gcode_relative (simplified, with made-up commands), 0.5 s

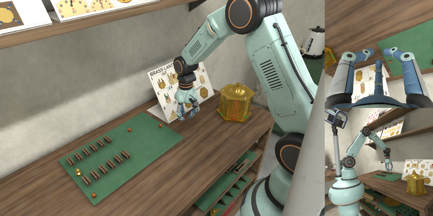R 473 -83 975, 1 -1 -100, 80 60 0, 27, tips 0 -21 147, 19 11 147, -18 11 147. Base. Camera -62 533 1587, 61 -55 -57, -69 -72 -5

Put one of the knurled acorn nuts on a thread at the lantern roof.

G91 G1 X13.2 Y117.4 Z-23.7 A0.3 B0.2 C1.8 S27.0
